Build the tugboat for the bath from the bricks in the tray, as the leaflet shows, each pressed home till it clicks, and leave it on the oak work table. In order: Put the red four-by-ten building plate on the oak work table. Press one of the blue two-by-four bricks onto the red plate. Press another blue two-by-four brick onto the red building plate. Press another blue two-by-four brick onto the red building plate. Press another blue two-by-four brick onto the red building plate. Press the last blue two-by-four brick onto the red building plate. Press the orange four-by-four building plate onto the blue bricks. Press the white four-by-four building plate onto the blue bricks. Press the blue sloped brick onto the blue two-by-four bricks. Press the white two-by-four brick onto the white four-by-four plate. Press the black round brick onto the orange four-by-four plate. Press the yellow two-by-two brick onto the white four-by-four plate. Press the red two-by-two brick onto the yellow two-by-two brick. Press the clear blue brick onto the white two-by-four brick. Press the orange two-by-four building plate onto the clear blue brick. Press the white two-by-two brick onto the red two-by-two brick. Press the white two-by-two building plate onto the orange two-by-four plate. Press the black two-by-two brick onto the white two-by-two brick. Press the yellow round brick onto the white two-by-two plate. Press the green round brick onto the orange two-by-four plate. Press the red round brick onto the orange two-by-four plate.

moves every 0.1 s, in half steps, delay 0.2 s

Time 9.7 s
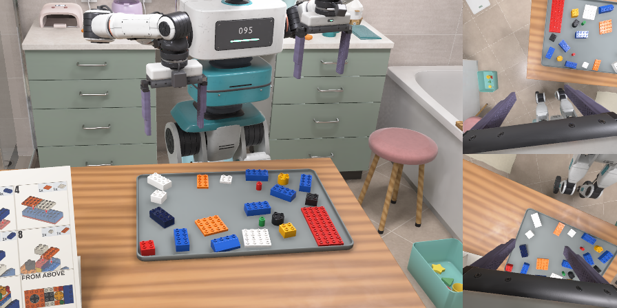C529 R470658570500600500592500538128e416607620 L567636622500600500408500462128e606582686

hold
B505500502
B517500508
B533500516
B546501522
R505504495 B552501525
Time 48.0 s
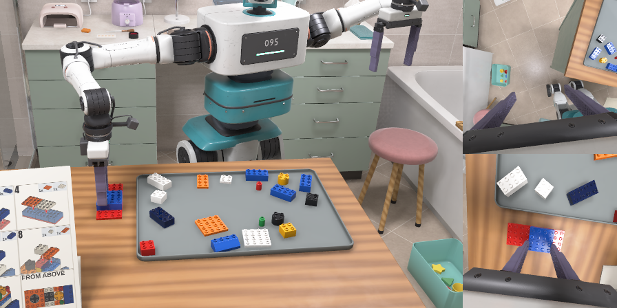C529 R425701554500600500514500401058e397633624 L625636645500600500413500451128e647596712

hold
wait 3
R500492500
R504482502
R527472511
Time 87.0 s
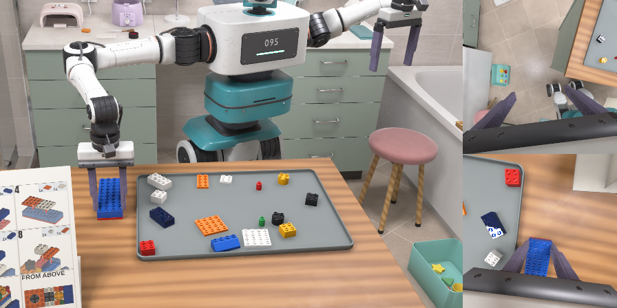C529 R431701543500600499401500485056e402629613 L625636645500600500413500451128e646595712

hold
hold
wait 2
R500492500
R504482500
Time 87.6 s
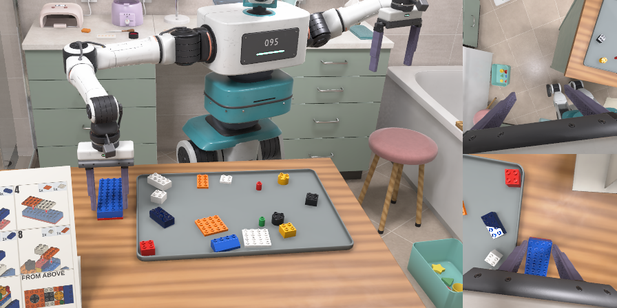C529 R431700543500600500401500485065e403629612 L625636645500600500413500451128e646595712

R524472497500496500500
R550466493500490500500
R574476490500488500500
R587490488502488500500
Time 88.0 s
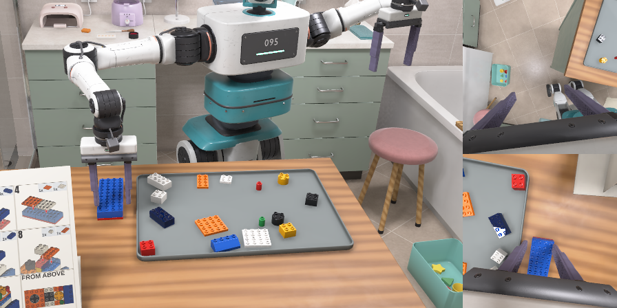C529 R439694542500600499402500480065e404628610 L624636645500600500413500451128e646595712

R595498487502488500500
R595500487500488500500
R595502487500488500500
R595502487500488500500e550490451
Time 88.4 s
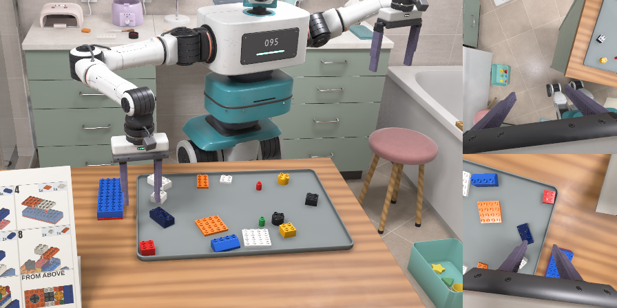C529 R460693539500600500404500471065e412627599 L625636645500600500413500451128e646595712

R595500485500488498500e552486453
R593500485500488498500
R587500488500488500500
R581502488498490500500
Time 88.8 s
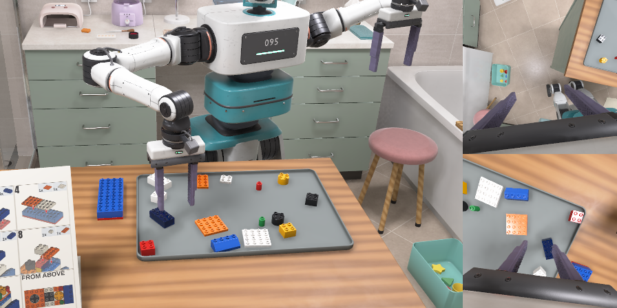C529 R478694536500600501407500463065e424625588 L625636645500600500413500451128e646595712

R570506490498492500500
R554512493500494498500
R532516494500496498500
R512516497
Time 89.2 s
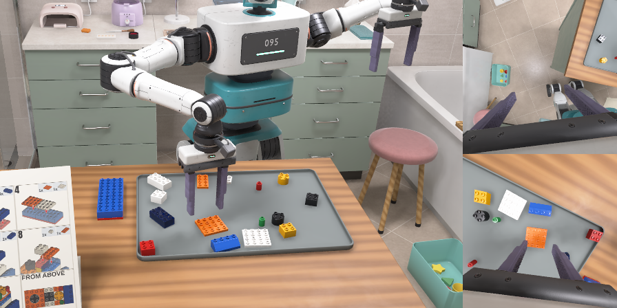C529 R495696534500600500410500457065e435625580 L625636645500600500413500451128e646595712

hold
R500502500
hold
hold
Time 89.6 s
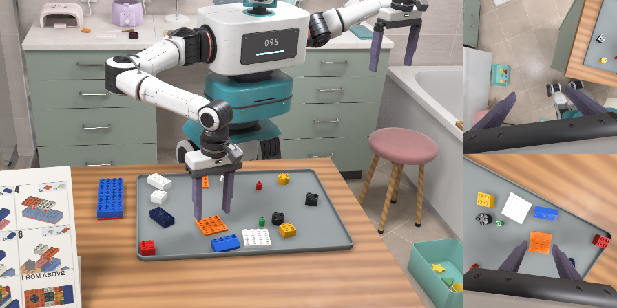C529 R496697534500600500410500457065e437626580 L625636645500600500413500451128e646595712

hold
R500518500
R498534500
R498534500
R500526500
R500514500
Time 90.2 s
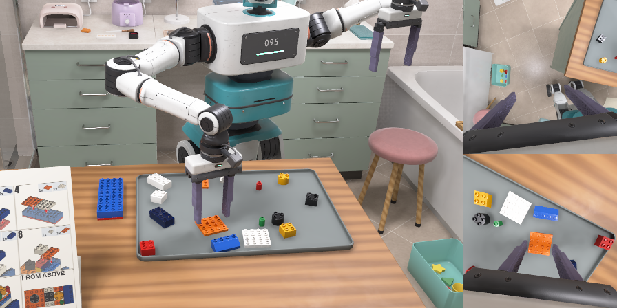C529 R496703534500600500410500457065e437628580 L625636645500600500413500451128e646595712

R500504500
hold
R500500500500500500460
R500500500500500500460
R500500500500500500460
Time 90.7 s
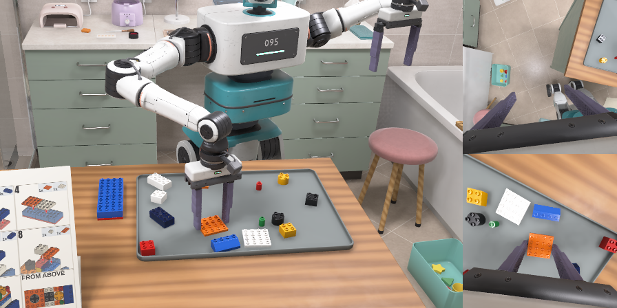C529 R496704534500600500410500457065e437628580 L625636645500600500413500451128e646595712

R500500500500500500460
R500500500500500500490
R500500500500500500490
R500500500500500500490
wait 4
R500472500
R496446502500502500500
R479444513500504500500
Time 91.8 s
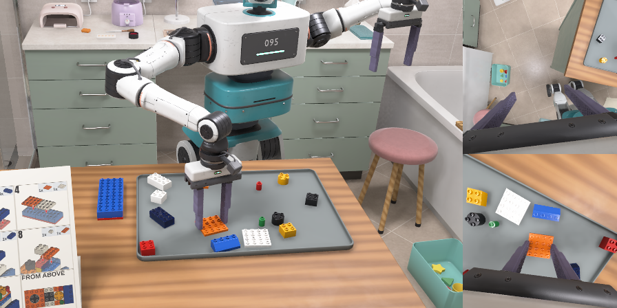C529 R496702534500600500410500457056e436628580 L625636645500600500413500451128e646595712

R455458526500506500500
R432476536500510500500
R420490542502512500500
R414498544502510500500
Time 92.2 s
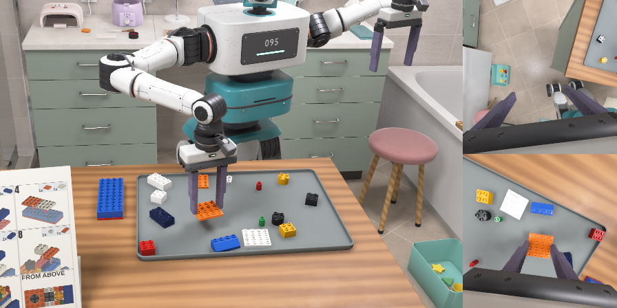C529 R486693539500600499408500461056e427626586 L625636645500600500413500451128e646595712

R414500546502510502500
R414502546502510502500
R414502546502510500500
R414500546502510500500
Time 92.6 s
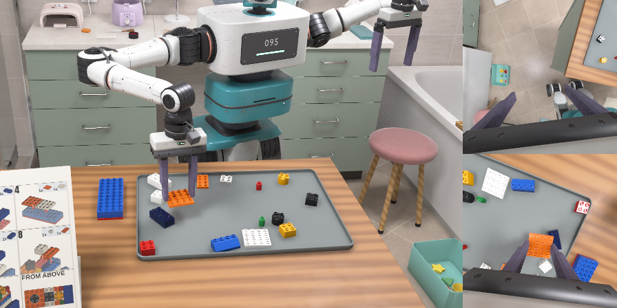C529 R470692548500600499405500468056e411627600 L624636645500600500413500451128e646595712

R414500546500510502500
R414500544500510502500
R414500544502512500500e466514582
R418502544502510500500e472516578
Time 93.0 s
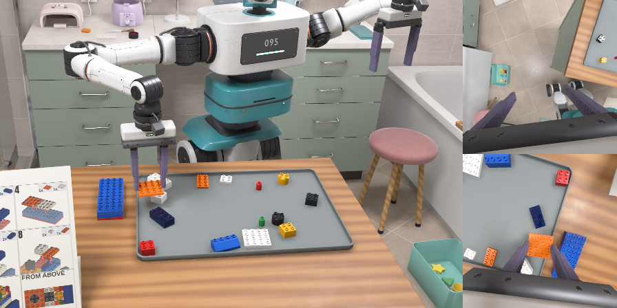C529 R450693558500600499403500476056e400629618 L625636645500600500413500451128e646595712

R426504540500508500500e480516571
R438506533500508502500
R451510527502506502500
R471514516
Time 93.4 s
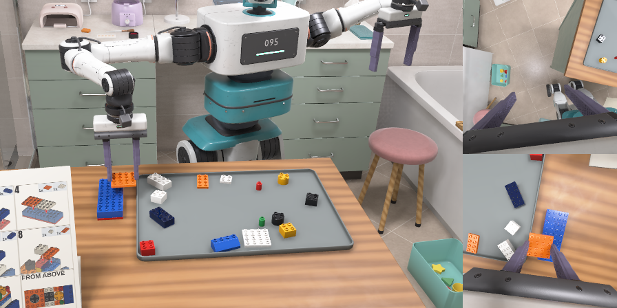C529 R431693568500600499401500484056e395632634 L624636645500600500413500451128e646595712

R486516505500502500500
R496510500
hold
hold
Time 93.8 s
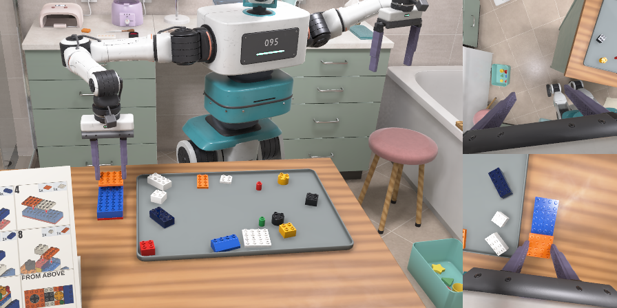C529 R427696570500600500401500485056e394632638 L625636645500600500413500451128e646595712

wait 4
R500504500500498500500
R500508500
R500508500
R500506500
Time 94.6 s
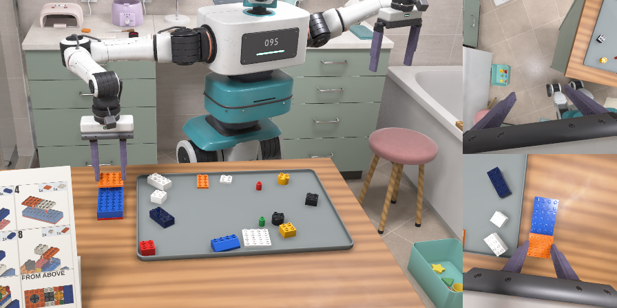C529 R427697570500600500401500485056e394632638 L625636645500600500413500451128e646595712

R500506502
R500510502
R498518500
R498530500
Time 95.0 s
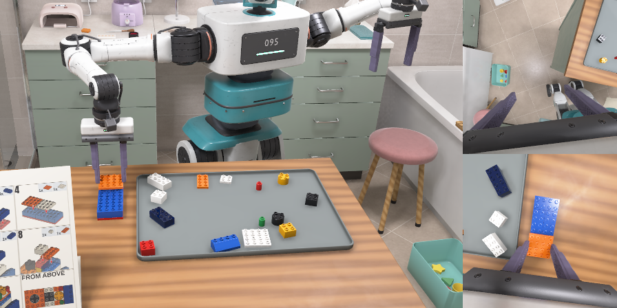C529 R427698570500600500401500485056e394632638 L625636645500600500413500451128e646595712

R498540500
R498548500
R498548500
R498540500
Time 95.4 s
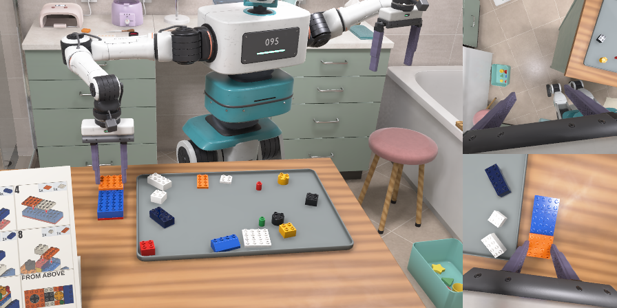C529 R427699570500600499401500485057e394631638 L625636646500600499413499451128e647595712

R498522500e500510502
R498504500
R498500500
hold
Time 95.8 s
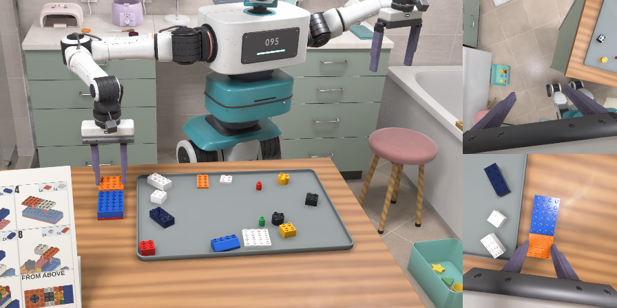C529 R427699570500600500401500485057e394633638 L625636645500600500413500451128e647595712

hold
hold
hold
R500498500500500500510
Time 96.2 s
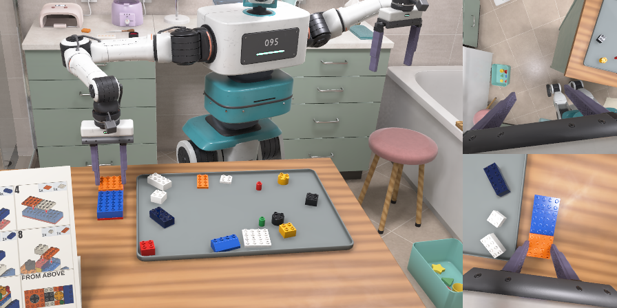C529 R427699570500600500401500485056e394632638 L625636645500600500413500451128e646595712

R500498500500500500509
hold
hold
hold
hold
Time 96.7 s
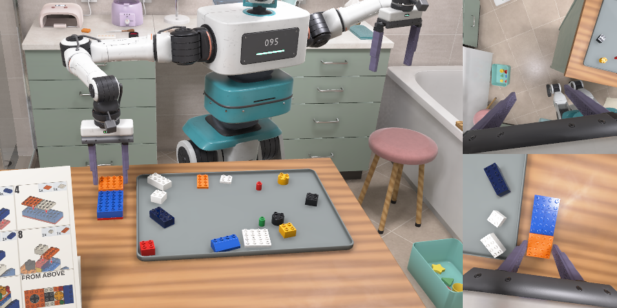C529 R427699570500600500401500485065e394632638 L625636645500600500413500451128e646595712

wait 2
R500492500
R506482498
R525472487
R551466475500502500500
R574478464
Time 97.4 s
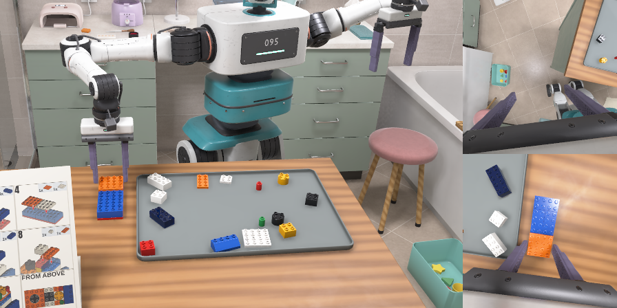C529 R428696570500600500401500485065e394632636 L624636645500600500413500451128e646595712

R588492455
R592500453500502500500
R594502453
R594502453500502500500
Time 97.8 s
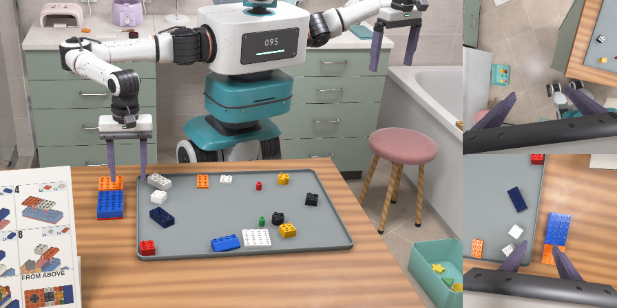C529 R445692561500600500401500486065e400629618 L625636645500600500413500451128e646595712

R594502453
R592502453500502498500
R592502453e564488429
R592502455498502500500e571488432
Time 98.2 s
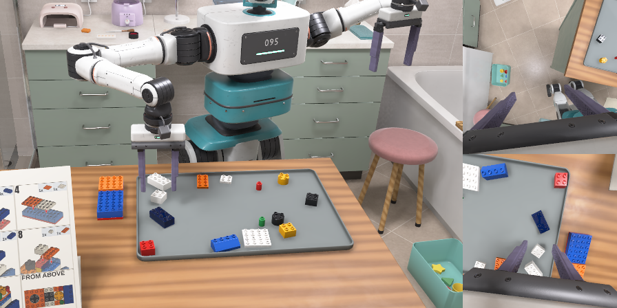C529 R466693551499600501401500487065e412627598 L625636645500600500413500451128e646595712

R594502453498502500500e577490436
R594502453498502498500e581490442
R592500453498502498500e582492450
R592500453
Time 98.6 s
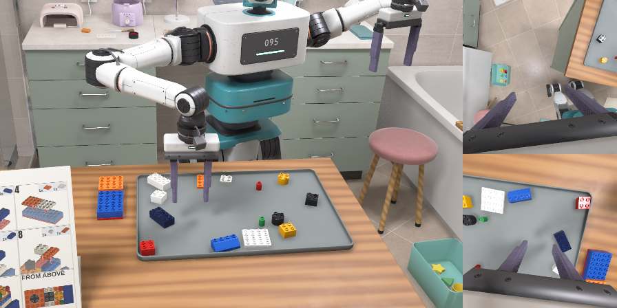C529 R487693541500600501401500489065e430624584 L625636645500600500413500451128e646595712

R592502453500502500500
R590504455
R586504458498502498500
R570506464
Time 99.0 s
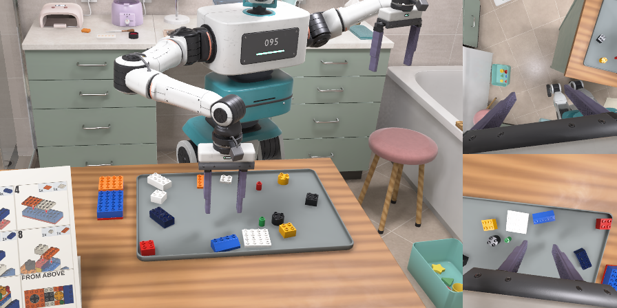C529 R510694529499600501400500491065e451624574 L625636645500600500413500451128e646595712

R555512471
R533516482498500500500
R514516491
R504510496
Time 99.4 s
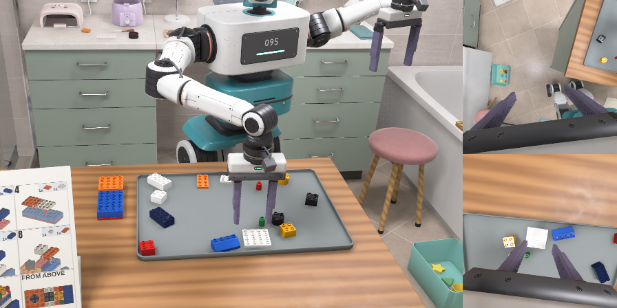C529 R523696523500600501400500491065e466626572 L625636645500600500413500451128e646595712

hold
hold
hold
hold
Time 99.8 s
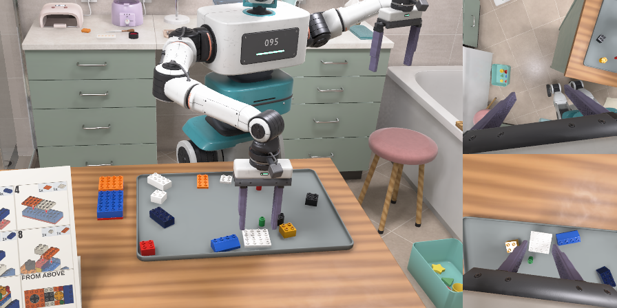C529 R523697522500600500400500491065e467626572 L625636645500600500413500451128e646595712

R500518500
R500536500
R500536500
R500524500
R500512500
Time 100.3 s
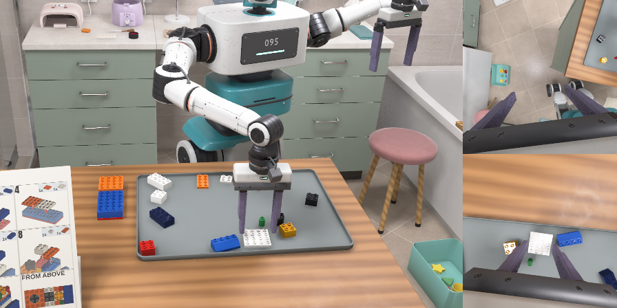C529 R523703522500600500400500491065e467629572 L625636645500600500413500451128e646595712

hold
hold
R500500500500500500460
R500500500500502500460
R500500500500502500460
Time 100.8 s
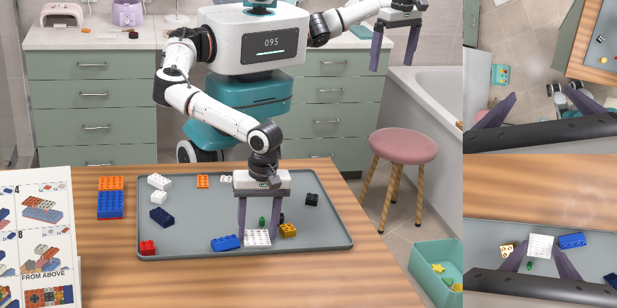C529 R524705522500600500400500492065e468630572 L625636645500600500413500451128e646595712

R500500500500500500500
R500500500500500500460
R500500500500500500490
R498500500500500500490
R498500500500500500490
hold
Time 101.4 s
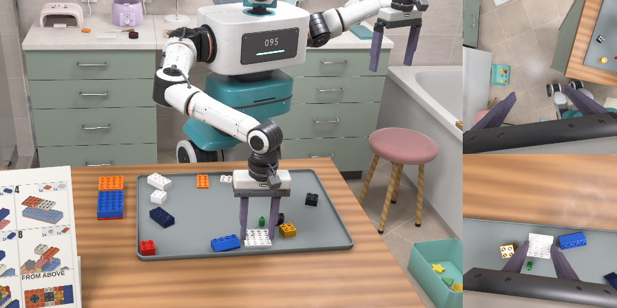C529 R523705522500600500400500492056e467630572 L625636645500600500413500451128e646595712

hold
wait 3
R502474500
R498448500
R476442507500498500500
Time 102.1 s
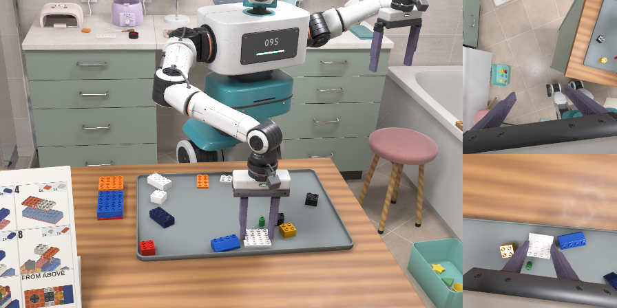C529 R523702522500600500400500492056e467629572 L625636645500600500413500451128e646595712

R451456517
R429474526
R415490530502498500500
R407498531
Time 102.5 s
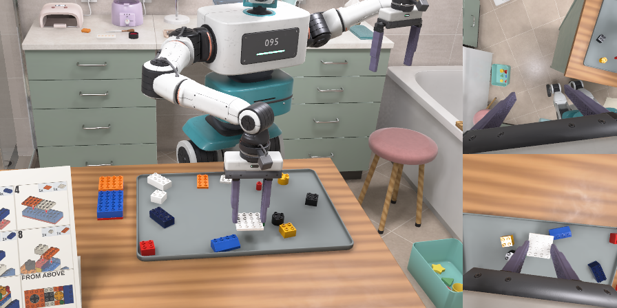C529 R511692527500600499400500491056e455624574 L625636645500600500413500451128e646595712

R407498531502498500500
R408498533
R408500533500498502500
R408500533500498502500
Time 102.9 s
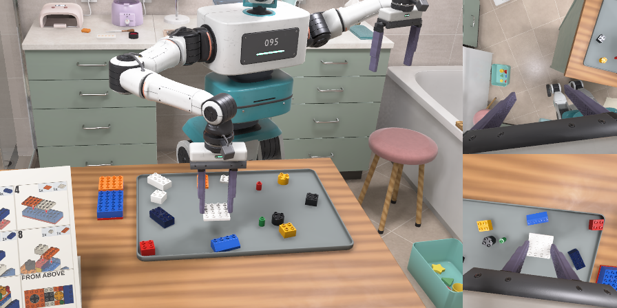C529 R490692534500600499401500490056e435625581 L625636645500600500413500451128e646595712

R409498531502498500500
R409498531502498500500
R408500533
R408500533500498502500
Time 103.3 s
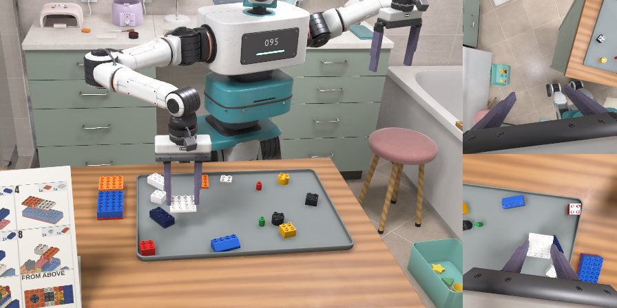C529 R470692541500600499401500488056e418626592 L625636645500600500413500451128e646595712

R409498531502496502500
R409498531
R409500531500498500500
R411500531500498500500
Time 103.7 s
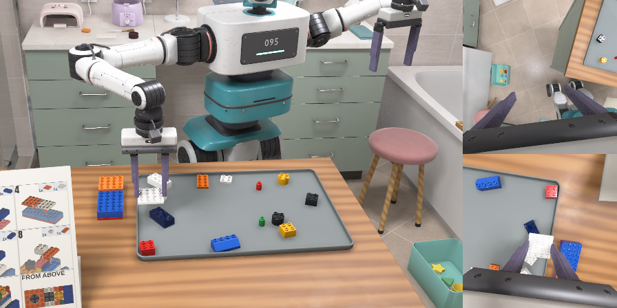C529 R452691547500600500401500486056e406628606 L625636645500600500413500451128e646595712

R417500528e473510557
R433504523e480512545
R449510517e488510537
R468514510
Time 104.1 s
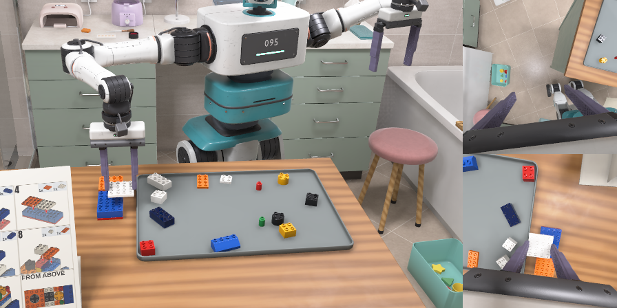C529 R432692554500600500401500485056e399630620 L624636645500600500413500451128e646596712

R486516505
R496512502500498502500
hold
hold
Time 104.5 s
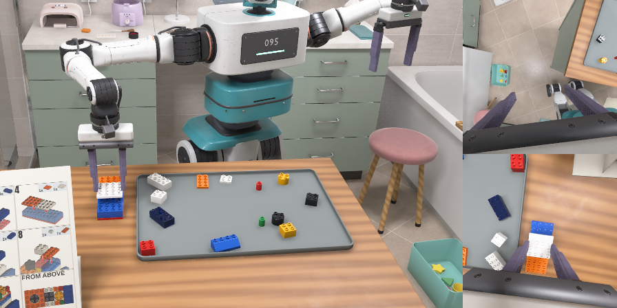C529 R429695555500600500401500485056e398630623 L625636645500600500413500451128e646595712

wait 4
R500504500500502500500
R500510500
R500512500
R500510500
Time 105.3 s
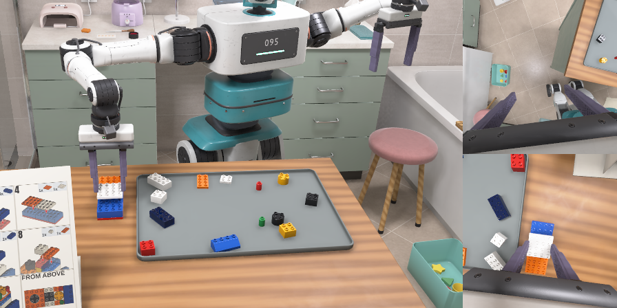C529 R429696555500600500401500485056e398630623 L625636645500600500413500451128e646595712

R500508500
R500506500
R500506500
R500508500
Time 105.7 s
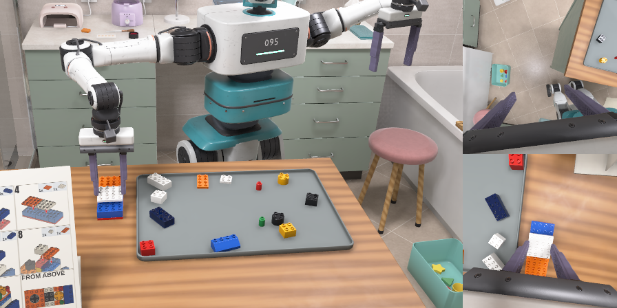C529 R430698554500600500401500485056e398630623 L625636645500600500413500451128e646595712

R500518500
R500530500
R500542502
R498550502
